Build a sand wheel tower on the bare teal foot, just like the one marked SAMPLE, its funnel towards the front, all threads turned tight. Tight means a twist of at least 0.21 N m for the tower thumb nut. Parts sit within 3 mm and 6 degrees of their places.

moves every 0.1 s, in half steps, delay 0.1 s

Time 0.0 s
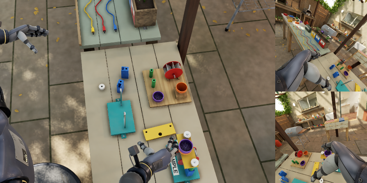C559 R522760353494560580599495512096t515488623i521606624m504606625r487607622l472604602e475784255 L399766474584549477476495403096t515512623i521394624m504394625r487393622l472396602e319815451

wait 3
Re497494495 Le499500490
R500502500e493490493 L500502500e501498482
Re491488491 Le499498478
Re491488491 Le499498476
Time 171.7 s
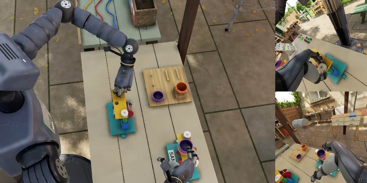C559 R540774347475564572594500533096t515488623i521606624m504606625r487607622l472604602e480737241 L487807437499600500518500598034t515478624i524430625m506429625r490459560l478459554e427734488

L500500500500402498500r500500502
L500500500500412498500r500500502l501500502
L500500498498426498500i499499500r500500502e466472511
L500500498498436500500r500500502
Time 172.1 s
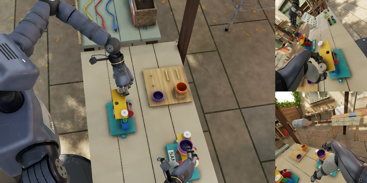C559 R540774347475564572594500533096t515488623i521606624m504606625r487607622l472604602e480737241 L487807438500600501448499586035t515478624i524429626m506428625r490459563l478460557e412730494

L500500500498440500500r500500502l500500501e477500505
L500500498500438500500l500501501e475528503
L500500500500434502500
L500500502500430500500t500497501i500505500m500504500r500500501l501501501
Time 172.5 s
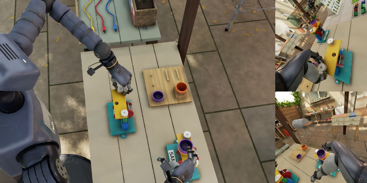C559 R540774347475564572594500533096t515488623i521606624m504606625r487607622l472604602e480737241 L487807437500600500415500553035t515478624i523428626m506428625r490459565l478460558e407729495

L502500502500420500500t500490501i500506500m500505500
L504498503500410500500t500494500i500506500m500505500
L504500503502402500500t500494500i500506500m500505500
L502500500502404498500t501495498i500502499m500502499
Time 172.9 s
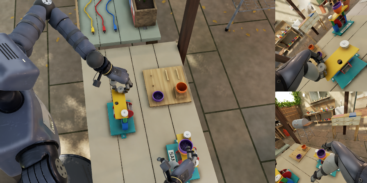C559 R540774347475564572595500533096t515488623i521606624m504606625r487607622l472604602e480737241 L487807438499600499400499498026t515474625i523433626m506433626r490459566l479461559e407738494

L502498498500438498500t503487496i499505498m500504498r500500498l500500499
Lt504479494i499508497m500507497r500500497l500500497
Lt504477493i499509497m500508497l501500497
L502498500502500500500r500500497
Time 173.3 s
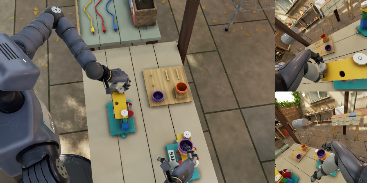C559 R540774347475564572595500533096t515488623i521606624m504606625r487607622l472604602e480737241 L487807438500600499411500454023t514473624i523435625m506435625r490459564l479461558e415746490

Lr500500497l501499498
Lt505479494l500500498
L504498501500508500500r500500497l500500498e499486504
L504498501500544502500l500500498
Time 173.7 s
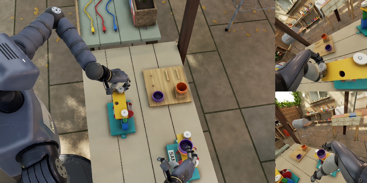C559 R540774347475564572595500533096t515488623i521606624m504606625r487607622l472604602e480737241 L487807438500600500412500453022t514472624i524435625m506435625r490460561l479460555e415746490

L504500499500582502500
L502500498500594500500r500499497l500499498
L501500496498592498500e467452516
L503500496498582500500
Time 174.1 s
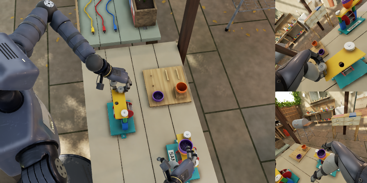C559 R540774347475564572594500533096t515488623i521606624m504606625r487607622l472604602e480737241 L487807438499600500400499499022t516472624i524434625m506436625r490460558l479460553e407739494

L501500494498572500500
L501500494498566500500t502479493i499510497r499499499l500499499
L501500496498562500500
L501500496500560500500
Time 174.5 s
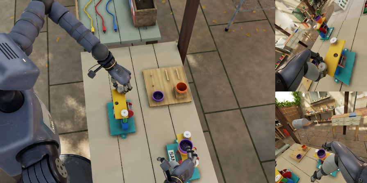C559 R540774347475564572595500533096t515488623i521606624m504606625r487607622l472604602e480737241 L487807438499600500415499553022t516472624i524434625m506436625r490459557l478459552e407730495

L501500496500560500500
L499498496498570500500e523530491
L499500494498582500500
L499500496498592500500
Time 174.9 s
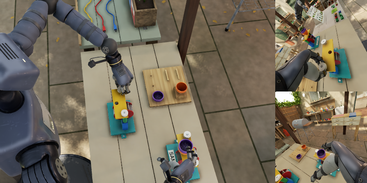C559 R540774347475564572595500533096t515488623i521606624m504606625r487607622l472604602e480737241 L487807438500600501448500585022t516472624i524434625m506436625r490458556l478459551e412731494

L497498495500600502500
L497500495500606502500
L495500495500606502500e585508460
L494498497500606500500
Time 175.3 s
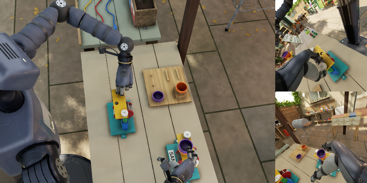C559 R540774347475564572595500533096t515488623i521606624m504606625r487607622l472604602e479737241 L487807438501600500517500598022t516472624i524434625m506436625r490458556l478459551e425736489

L494500497502606500500e579494453
L494500497502606502500e576484450
L494500499502606502500
L494498501502606500500t500479494m500505498r500499500e555482457
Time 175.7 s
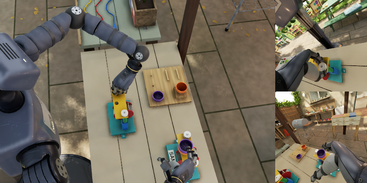C559 R540774347475564572595500533096t515488623i521606624m504606625r487607622l472604602e480737241 L487807437501600499582500558022t517472624i524434625m506436625r490458556l478459551e442735479

L495498503502606500500t500480494i498510498
L495500503504606501500t500490498i499505499m500502499
L495500503504604501500t501500500i501500500m500501500r500501500e523478479
L497500504502550500500t501501500i501498500m500499500
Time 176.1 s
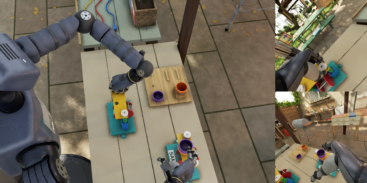C559 R540774347475564572595500533096t515488623i521606624m504606625r487607622l472604602e479737241 L487807437500600499599499483022t516472625i524434625m506436625r490457556l478459551e451732471

L498500502500466500500t500502500i500497500m500497500
L500500502500412500500t500502500i500496500m500495500
L500500502500396502500t500504499i500496500m500495500r500501502l500501501e470516526
L500500502500392500500m500496500r500501504l500501503
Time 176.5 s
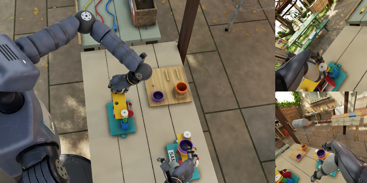C559 R540774347475564572595500533096t515488623i521606624m504606625r487607622l472604602e480737241 L487807437500600500599500490029t516476625i524431625m506433625r490458556l478459551e451733472

L498500500500394500500t499502499i499499500m500497500l501503504e450510541
L498500498498394500500t499500500i499499500r500500506l501501505
L500500498498394500500e435504547
L500500500498396500500r500500504l501500503
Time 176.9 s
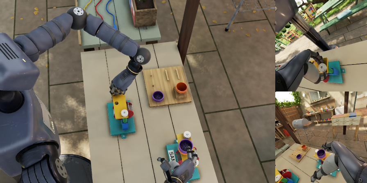C559 R540774347475564572595500533096t515488623i521606624m504606625r487607622l472604602e480737241 L487807437500600500577500564035t516479624i524429625m506429625r490460561l478461555e441735480

L502500500500396500500l500500502
L500500500500396500500r500500502l500500502e415494542
L500500500498396500500
L500500500498398498500
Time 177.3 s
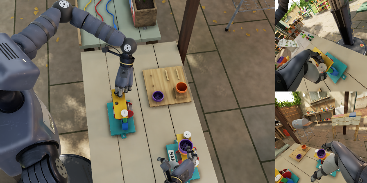C559 R540774347475564572594500533096t515488623i521606624m504606625r487607622l472604602e480737241 L487807437499600500510500600035t515478624i524429625m506428625r490460565l478461559e424735489

L500500500500404498500e438476522
L500500500500418500500
L500500500500430500500
L500500498500438500500
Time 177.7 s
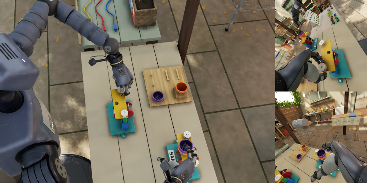C559 R540774347475564572594500533096t515488623i521606624m504606625r487607622l472604602e480737241 L487807438500600500443500582035t515478624i524428625m506428625r490460566l478461559e411730494

L500500498498440500500e475510505
L500500500498438500500
L500500502500436500500
L502500502502430500500i500506500m500506500
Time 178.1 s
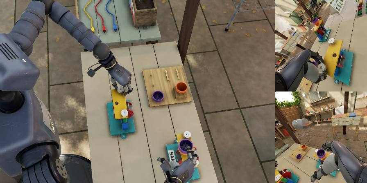C559 R540774347475564572595500533096t515488623i521606624m504606625r487607622l472604602e480737241 L487807437500600499413500549035t515479624i524428625m506428625r490460566l478461559e406731495

L502500500502418500500t501498500i500501500m501500500
L502500500500406500500t501489498i500504499m500503499r500500498l501500499
L504500503500398500500t502481496i499506498m500506498r500500497l501500497e554548477
L502500502500412498500t502481495i499508498m499508498r500500497
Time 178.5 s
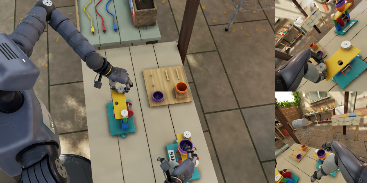C559 R540774347475564572595500533096t515488623i521606624m504606625r487607622l472604602e480737241 L487807437499600499400499492030t515475624i524431625m507430625r490460566l479461559e408740493

L504498501502450498500t502483495i499507498m500507498r500500497l501500497
Lt503483495i499508498r500500497
Ll500500498
Li499507499r500500497l500500498
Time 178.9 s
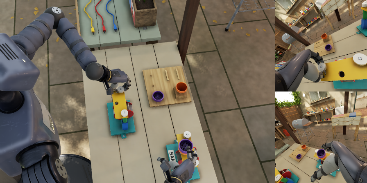C559 R540774347475564572595500533096t515488623i521606624m504606625r487607622l472604602e480737241 L487807438500600499412500452023t514472623i523434624m506434624r490460562l479461555e415746490

L504498501500516500500t505476492i499511498m499509497l500500498
L504500501500556500500t505470488i498514496m499512495r500499497l500499498
L502500500500588500500t505468487i498515495m500513495e448454523
L502500500500596500500i498515495l500499499
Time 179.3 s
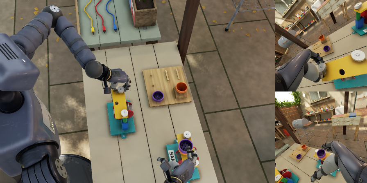C559 R540774347475564572594500533096t515488623i521606624m504606625r487607622l472604602e480737241 L487807438500600499405500468022t514472624i523435625m505435624r490460559l479460553e412744491

L502500498500590500500r500499499l500499499
L502500498500578500500
L503500496500568500500
L501500496500564500500t505468487r499499499l500499499
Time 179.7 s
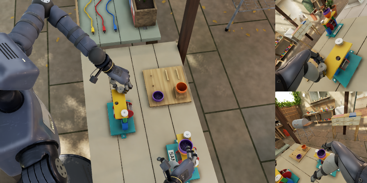C559 R540774347475564572595500533096t515488623i521606624m504606625r487607622l472604602e480737241 L487807438499600500406499533022t514471624i523434625m506435624r490458557l478459552e405734495

L500500498498560500500
L500500498498558500500
L501500496500562500500
L501500496500572500500e530526490
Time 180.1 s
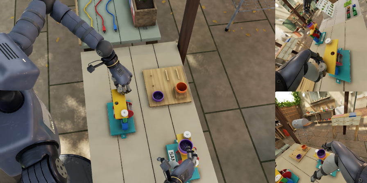C559 R540774347475564572595500533096t515488623i521606624m504606625r487607622l472604602e480737241 L487807438500600500429500571022t515471624i523434625m507435624r490458556l478458551e409730495

L501500496500582500500
L499500496500594500500
L499500496500602502500
L497500495500604502500e582512465
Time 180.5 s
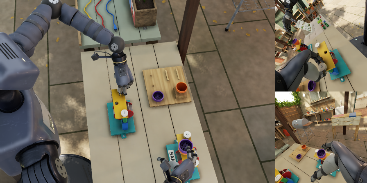C559 R540774347475564572595500533096t515488623i521606624m504606625r487607622l472604602e480737241 L487807438501600500481500598022t516471624i523434625m507436624r490458556l478458551e417735492

L497500495500602502500
L494500497500596502500
L494500499502588502500e566498461
L494500499502582502500t498468487i498517495m500510497
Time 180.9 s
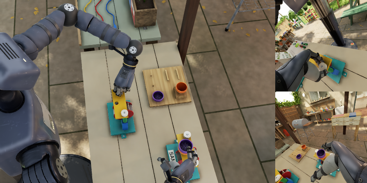C559 R540774347475564572595500533096t515488623i521606624m504606625r487607622l472604602e480737241 L488807437501600499552500586021t520471624i523434625m506437624r490458556l478458551e433737484

L494500501502576502500e551486465
L492500503502550502500t493469487m500510496
L494500501
Lt491470487
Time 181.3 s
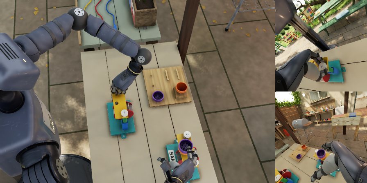C559 R540774347475564572595500533096t515488623i521606624m504606625r487607622l472604602e480737241 L487807437501600499586500551019t524470624i523435625m506437624r490458556l478458551e443735478

hold
L496500501502508502500t489470487i498515495
L496500501502536500500
L494500501502566500500e530490476
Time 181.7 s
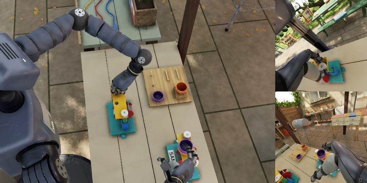C559 R540774347475564572595500533096t515488623i521606624m504606625r487607622l472604602e480737241 L487807437500600499588500548020t522470624i523435625m506437624r490458556l478458551e444735477

L496500499502580500500
L496500499502578502500t490470487i499514495
L496500499502552502500
Lt486470487
